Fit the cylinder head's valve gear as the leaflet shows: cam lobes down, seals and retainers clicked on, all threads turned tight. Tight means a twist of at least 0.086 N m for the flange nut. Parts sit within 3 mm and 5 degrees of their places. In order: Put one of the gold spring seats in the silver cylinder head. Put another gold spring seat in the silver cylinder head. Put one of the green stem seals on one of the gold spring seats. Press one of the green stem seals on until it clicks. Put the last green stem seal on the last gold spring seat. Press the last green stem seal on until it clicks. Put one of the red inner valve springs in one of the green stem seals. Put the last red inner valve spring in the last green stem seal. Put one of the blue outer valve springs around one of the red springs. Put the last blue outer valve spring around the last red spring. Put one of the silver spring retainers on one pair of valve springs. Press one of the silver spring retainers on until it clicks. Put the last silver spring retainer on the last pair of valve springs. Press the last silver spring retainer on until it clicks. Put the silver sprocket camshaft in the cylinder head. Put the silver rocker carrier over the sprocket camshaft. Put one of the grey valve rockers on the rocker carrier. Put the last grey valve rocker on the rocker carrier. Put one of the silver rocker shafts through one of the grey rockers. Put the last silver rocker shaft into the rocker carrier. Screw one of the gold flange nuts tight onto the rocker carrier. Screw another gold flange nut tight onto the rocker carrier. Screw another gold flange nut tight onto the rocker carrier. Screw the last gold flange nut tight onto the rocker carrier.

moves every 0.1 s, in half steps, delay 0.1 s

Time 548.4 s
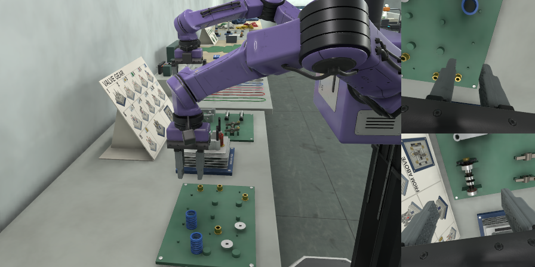C522 R489577552500600500599500485094e566510584 L491601424500600500401500514036e547513370

L501534406e536538448
L501522441e522526469
hold
L500502494
hold
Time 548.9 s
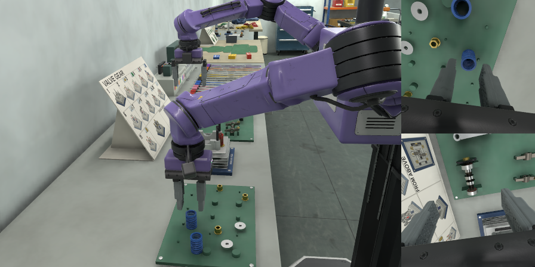C522 R489576552500600500599500485094e566510584 L491608406500600500401500514036e553520360

hold
L500518500
L500536500
L500544500
L498536501
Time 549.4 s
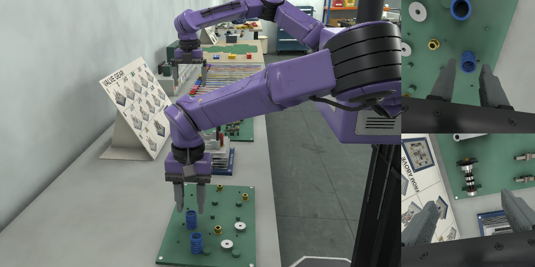C522 R489576552500600500599500485094e566510584 L491610406500600500401500514036e553520361

L500520500
L500508500
hold
hold
L501500502
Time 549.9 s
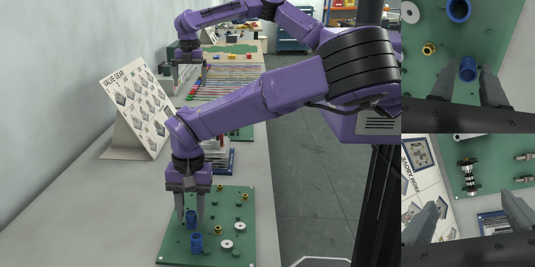C522 R489576552500600500599500485094e566510584 L491615406500600500401500514036e551522361

L501500502500502500485
hold
hold
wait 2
L500500500500498500496
hold
